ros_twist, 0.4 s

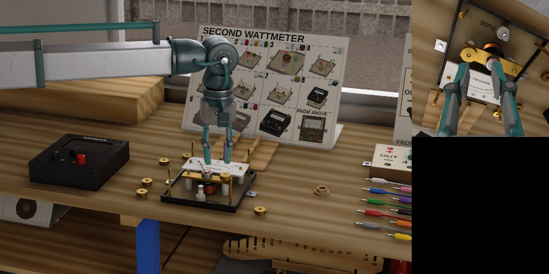R 870 427 97, 0 0 -100, -93 -37 0, 30. Base. Camera 1167 -916 702, -22 90 -38, 97 24 1

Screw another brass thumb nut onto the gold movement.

twist: {linear: {x: -0.231, y: 0.019, z: -0.016}, angular: {x: 0.00, y: 0.00, z: 2.01}}
gripper: {position: 0.035}
cmd_vel: {linear: {x: 0.000, y: 0.000}, angular: {z: 0.000}}
